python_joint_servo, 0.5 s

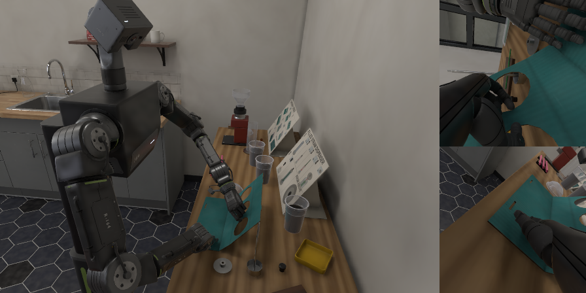R joints 19 27 -70 95 49 -46 -38, 303 8 -8, 1 -3 -100, 0 100 -3, 26, tips 47 87 63, 22 121 82, 4 130 84, -15 121 83, -33 101 74. L joints 19 53 -64 108 21 -17 -23, 433 136 82, 61 -1 -80, -13 99 -11, 11, tips 11 -22 93, 15 -52 92, 5 -38 52, -9 -36 47, -18 -35 43. Torso joints 928. Base. Camera 478 -726 808, -14 89 -43, 98 17 2
right.servo_j([0.337, 0.477, -1.218, 1.651, 0.854, -0.808, -0.658])
right.gripper.move(0.026)
right.move_thumb(0.047, 0.087, 0.063)
right.move_index(0.022, 0.121, 0.082)
right.move_middle(0.004, 0.130, 0.084)
right.move_ring(-0.015, 0.121, 0.083)
right.move_little(-0.033, 0.101, 0.074)
left.servo_j([0.336, 0.923, -1.119, 1.883, 0.365, -0.290, -0.398])
left.gripper.move(0.011)
left.move_thumb(0.011, -0.022, 0.093)
left.move_index(0.015, -0.052, 0.092)
left.move_middle(0.005, -0.038, 0.052)
left.move_ring(-0.009, -0.036, 0.047)
left.move_little(-0.018, -0.035, 0.043)
torso.move(0.928)
base.move(0.000, 0.000, 0.000)

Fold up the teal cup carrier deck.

right.servo_j([0.346, 0.450, -1.228, 1.624, 0.807, -0.860, -0.618])
right.gripper.move(0.011)
right.move_index(0.023, 0.121, 0.081)
right.move_middle(0.002, 0.106, 0.103)
right.move_little(-0.034, 0.103, 0.072)
left.servo_j([-0.312, 0.754, -0.568, 2.004, -0.226, -0.077, -0.449])
left.gripper.move(0.000)
left.move_thumb(0.017, -0.047, 0.076)
left.move_index(0.020, -0.029, 0.075)
left.move_ring(-0.009, -0.036, 0.046)
